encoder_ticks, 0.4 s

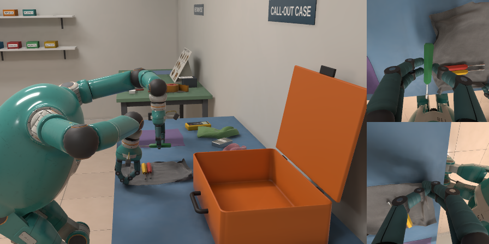R joints 84 95 -50 139 -72 77 66, 329 -223 824, -14 20 -97, -99 0 14, 0, tips 0 -3 145, 12 -4 144, -12 4 147. L joints 127 41 -77 97 -79 90 -16, 470 -17 883, 1 -1 -100, -17 -98 0, 14, tips 0 16 145, 12 -15 146, -12 -15 147. Torso joints 344. Base. Camera 346 -1591 1419, 13 95 -27, 99 -14 -1
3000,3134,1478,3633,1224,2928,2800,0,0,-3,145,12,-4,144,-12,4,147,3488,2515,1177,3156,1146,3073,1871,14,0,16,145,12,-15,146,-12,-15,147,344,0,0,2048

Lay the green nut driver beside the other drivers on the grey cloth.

3000,3135,1478,3633,1224,2928,2799,0,0,21,130,12,-17,136,-12,-18,135,3510,2494,1154,3149,1163,3055,2063,0,0,4,140,12,-6,143,-12,-4,142,344,0,0,2048
